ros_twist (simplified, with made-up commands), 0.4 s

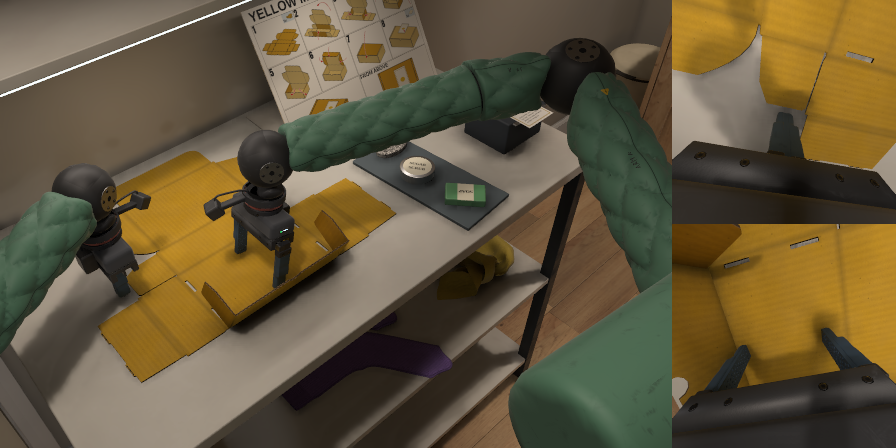R 728 36 16, -3 20 -98, 99 13 0, 100. L 811 252 17, 0 0 -100, -99 -14 0, 0. Camera 2 328 841, 61 -38 -69, -55 -83 -3

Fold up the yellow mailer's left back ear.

right_twist: {linear: {x: 0.000, y: 0.000, z: 0.000}, angular: {x: 0.00, y: 0.00, z: 0.00}}
right_gripper: {position: 0.100}
left_twist: {linear: {x: 0.003, y: -0.023, z: -0.008}, angular: {x: 0.00, y: 0.00, z: 0.00}}
left_gripper: {position: 0.000}
